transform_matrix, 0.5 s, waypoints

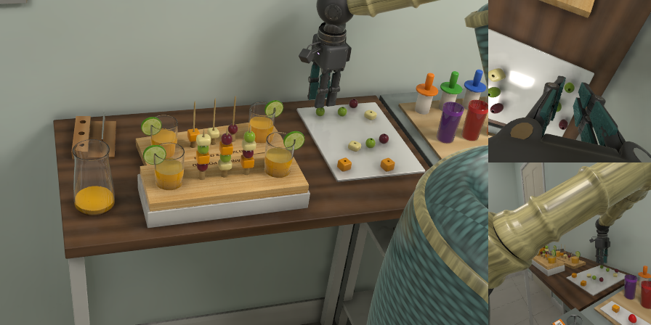R 747 -322 64, 0 0 -100, 96 -29 0, 27. Base. Camera -300 770 955, 62 -51 -59, -60 -80 7
matrix: 0.287 0.958 -0.002 0.747 0.958 -0.287 0.003 -0.322 0.002 -0.003 -1.000 0.064; gripper: 0.027
base: 0.000 0.000 0.000

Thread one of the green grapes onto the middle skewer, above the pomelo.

matrix: 0.287 0.958 -0.002 0.747 0.958 -0.287 0.003 -0.321 0.002 -0.003 -1.000 0.058
